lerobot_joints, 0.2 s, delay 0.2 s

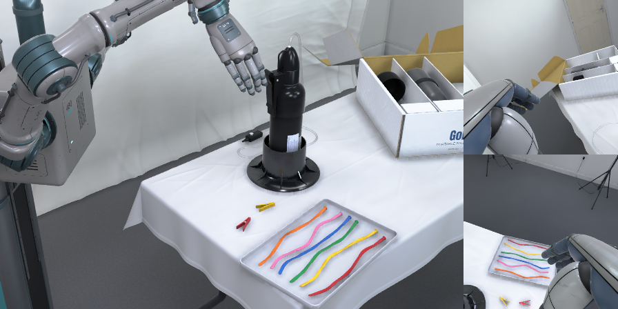R joints 151 25 61 79 89 103 -112, 545 -60 431, 8 48 -87, 67 -67 -31, 93, tips 15 -10 122, 21 103 119, 4 105 123, -13 105 119, -28 101 98. L joints 153 97 82 129 -57 -140 120, 387 414 386, 37 0 -93, -64 -72 -26, 93, tips 15 10 122, 21 -103 119, 4 -105 123, -13 -106 119, -28 -102 98. Torso joints 675. Camera 694 -1348 1007, -12 85 -52, 99 14 1
{"right_j1.pos": 151.3, "right_j2.pos": 25.4, "right_j3.pos": 61.3, "right_j4.pos": 79.3, "right_j5.pos": 89.0, "right_j6.pos": 103.0, "right_j7.pos": -111.6, "right_grip.pos": 100, "right_thumb_x.pos": 14.8, "right_thumb_y.pos": -9.7, "right_thumb_z.pos": 122.0, "right_index_x.pos": 21.3, "right_index_y.pos": 103.4, "right_index_z.pos": 119.1, "right_middle_x.pos": 3.9, "right_middle_y.pos": 105.1, "right_middle_z.pos": 122.9, "right_ring_x.pos": -12.6, "right_ring_y.pos": 105.4, "right_ring_z.pos": 119.5, "right_little_x.pos": -28.4, "right_little_y.pos": 101.5, "right_little_z.pos": 98.4, "left_j1.pos": 153.3, "left_j2.pos": 97.2, "left_j3.pos": 82.5, "left_j4.pos": 128.6, "left_j5.pos": -57.0, "left_j6.pos": -139.5, "left_j7.pos": 119.8, "left_grip.pos": 100, "left_thumb_x.pos": 15.0, "left_thumb_y.pos": 9.7, "left_thumb_z.pos": 122.0, "left_index_x.pos": 21.3, "left_index_y.pos": -103.4, "left_index_z.pos": 119.1, "left_middle_x.pos": 4.0, "left_middle_y.pos": -104.9, "left_middle_z.pos": 122.9, "left_ring_x.pos": -12.6, "left_ring_y.pos": -105.6, "left_ring_z.pos": 119.4, "left_little_x.pos": -28.3, "left_little_y.pos": -101.5, "left_little_z.pos": 98.4, "t1.pos": 675.4}

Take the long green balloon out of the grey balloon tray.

{"right_j1.pos": 151.3, "right_j2.pos": 25.5, "right_j3.pos": 61.2, "right_j4.pos": 79.5, "right_j5.pos": 89.0, "right_j6.pos": 102.9, "right_j7.pos": -111.5, "right_grip.pos": 100, "right_thumb_x.pos": 14.8, "right_thumb_y.pos": -9.7, "right_thumb_z.pos": 122.0, "right_index_x.pos": 21.3, "right_index_y.pos": 103.4, "right_index_z.pos": 119.1, "right_middle_x.pos": 3.9, "right_middle_y.pos": 105.1, "right_middle_z.pos": 122.9, "right_ring_x.pos": -12.6, "right_ring_y.pos": 105.3, "right_ring_z.pos": 119.5, "right_little_x.pos": -28.4, "right_little_y.pos": 101.5, "right_little_z.pos": 98.4, "left_j1.pos": 152.9, "left_j2.pos": 97.4, "left_j3.pos": 82.8, "left_j4.pos": 128.8, "left_j5.pos": -57.2, "left_j6.pos": -139.3, "left_j7.pos": 119.6, "left_grip.pos": 100, "left_thumb_x.pos": 15.0, "left_thumb_y.pos": 9.7, "left_thumb_z.pos": 122.0, "left_index_x.pos": 21.3, "left_index_y.pos": -103.4, "left_index_z.pos": 119.1, "left_middle_x.pos": 4.0, "left_middle_y.pos": -104.9, "left_middle_z.pos": 122.9, "left_ring_x.pos": -12.6, "left_ring_y.pos": -105.6, "left_ring_z.pos": 119.4, "left_little_x.pos": -28.3, "left_little_y.pos": -101.5, "left_little_z.pos": 98.4, "t1.pos": 631.1}
